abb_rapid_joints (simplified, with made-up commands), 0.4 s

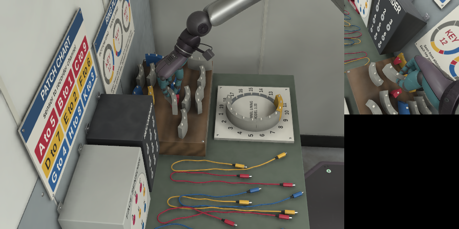R joints 29 62 54 72 -40 32 -15, 717 78 114, 3 2 -100, 82 57 3, 4, tips 15 33 124, 16 59 125, 7 45 63, -10 41 57, -21 41 51. Torso joints 708. Base. Camera 522 1101 1064, 13 -69 -71, -99 -12 -7
MoveAbsJ [28.9,61.8,54.3,72.0,-39.6,31.6,-15.0], v10, fine, tool0;
g_MoveTo 3.8;
Set_thumb [15.3,33.1,124.2];
Set_index [15.9,59.3,125.4];
Set_middle [6.6,44.6,63.4];
Set_ring [-10.1,41.3,56.7];
Set_little [-21.4,41.3,51.1];
Set_torso [708.5];
Set_base [0.0,0.0,0.0];

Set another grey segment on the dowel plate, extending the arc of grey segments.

MoveAbsJ [39.5,68.6,69.0,71.7,-36.5,46.4,-42.3], v150, fine, tool0;
g_MoveTo 0.0;
Set_thumb [16.5,44.0,120.7];
Set_index [17.2,48.9,121.8];
Set_middle [6.6,45.1,62.8];
Set_ring [-10.0,43.2,55.7];
Set_little [-21.2,41.8,51.1];
Set_base [0.1,0.1,0.0];
